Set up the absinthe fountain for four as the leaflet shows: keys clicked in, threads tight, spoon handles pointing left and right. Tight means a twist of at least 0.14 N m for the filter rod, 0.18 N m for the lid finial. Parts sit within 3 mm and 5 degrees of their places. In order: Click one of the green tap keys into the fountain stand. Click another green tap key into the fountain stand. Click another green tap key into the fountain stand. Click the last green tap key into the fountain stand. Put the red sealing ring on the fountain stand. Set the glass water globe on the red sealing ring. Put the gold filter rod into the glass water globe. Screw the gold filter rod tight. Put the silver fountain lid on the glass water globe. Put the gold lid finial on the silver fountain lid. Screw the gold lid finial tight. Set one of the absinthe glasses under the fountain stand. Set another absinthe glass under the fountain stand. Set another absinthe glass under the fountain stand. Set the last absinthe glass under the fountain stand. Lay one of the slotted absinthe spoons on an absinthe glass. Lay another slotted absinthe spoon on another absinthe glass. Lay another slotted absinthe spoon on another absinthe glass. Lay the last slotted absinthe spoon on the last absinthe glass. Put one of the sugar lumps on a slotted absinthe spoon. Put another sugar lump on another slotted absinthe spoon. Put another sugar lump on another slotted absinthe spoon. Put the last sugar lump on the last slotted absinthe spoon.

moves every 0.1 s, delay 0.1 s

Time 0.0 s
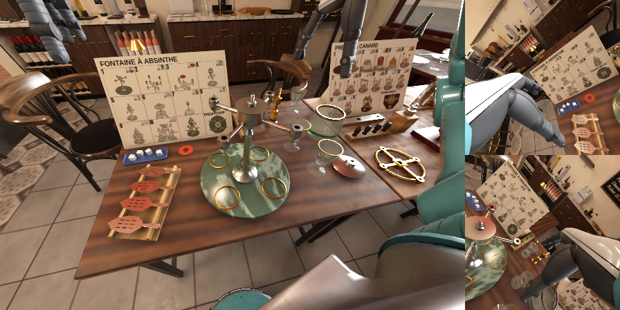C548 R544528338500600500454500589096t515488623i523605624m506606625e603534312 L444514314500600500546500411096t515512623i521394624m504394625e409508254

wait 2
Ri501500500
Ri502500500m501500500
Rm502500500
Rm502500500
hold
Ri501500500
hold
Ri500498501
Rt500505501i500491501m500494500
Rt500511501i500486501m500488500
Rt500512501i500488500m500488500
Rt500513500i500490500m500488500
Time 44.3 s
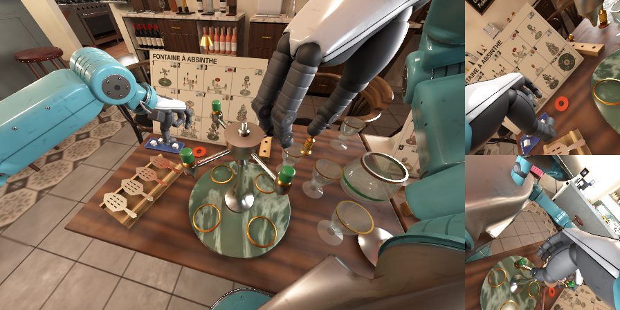C548 R521528284499600500405499470026t515526624i523567625m507568625e589527320 L462578339500600499458499409033t515486614i515420613m506457573e408545261

R512499497 L512541522501518500500
R504499499 L511541520501517500500
L507535514501513500500
L503526508501508500500
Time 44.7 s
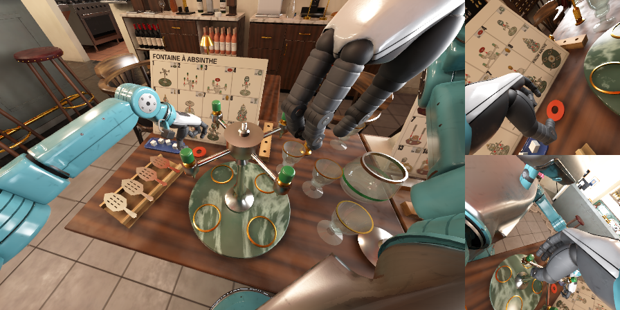C548 R526528283500600500405500470026t515526624i523567625m507568625e595527317 L468596348500600499436499423037t515489613i515418613m506457574e419553266

R500500500500501500500 L501514503
hold
hold
hold
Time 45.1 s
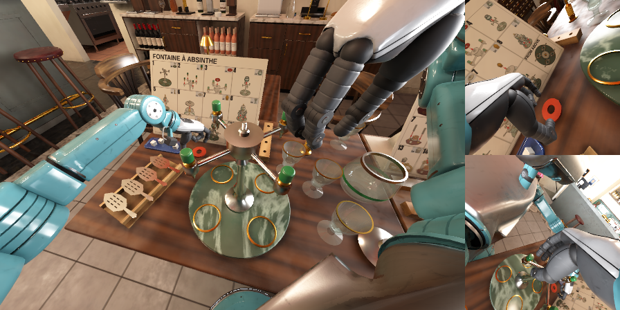C548 R526528283500600500404500471026t515526624i523567625m507568625e595527317 L468601349500600500432500426037t515489613i515418613m506457574e423557267

L500507500
L501515500500501500500
L501516500e502504500
L501511501t501497496i501503496
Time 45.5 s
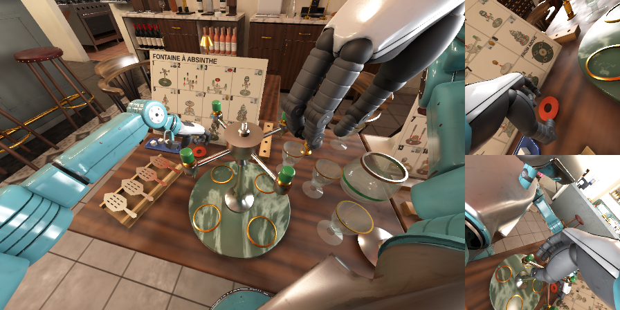C548 R526528283500600500404500471026t515526624i523567625m507568625e595527317 L468605349500600500432500427037t515489613i515418613m506457574e424558267

L500506500t500497499i500502500
L500505500t500495499i500505500m500500497
L499504500t500500501i499500500m499500500
L500504500t500498499i500502498m500500499
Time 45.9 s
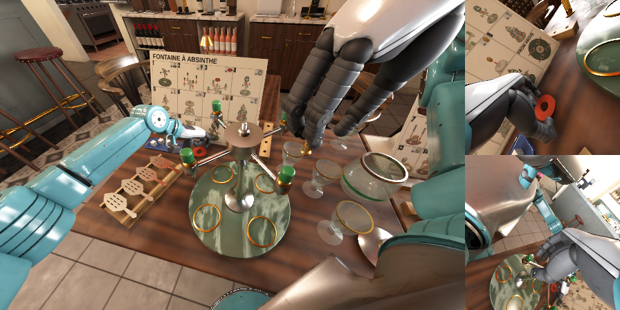C548 R526528283500600500404500471026t515526624i523567625m507568625e595527317 L468608349500600500432500427031t515485611i515421612m506457573e424559267

L499504500t500496499i500504498m500500497
Li501505499
Li500503499m500500497
Lt500499500i500500499m500500497
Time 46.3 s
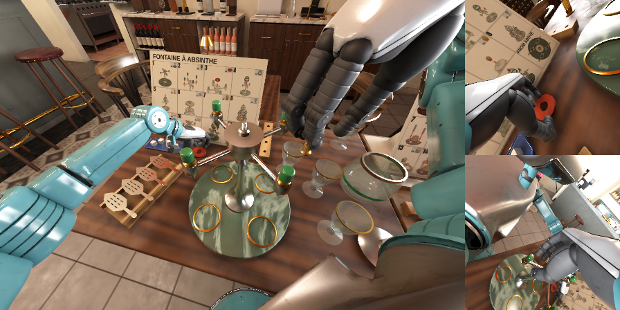C548 R526528283500600500404500471026t515526624i523567625m507568625e595527317 L468608349500600500432500427028t515483609i516424610m506457570e424559267

Lm500500497
Lm500500497
Lt500499500i500501500m500499498
hold
Li500501499
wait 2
L500496500t500498499
L501488499t501496497i501503498
L501472497500501499500
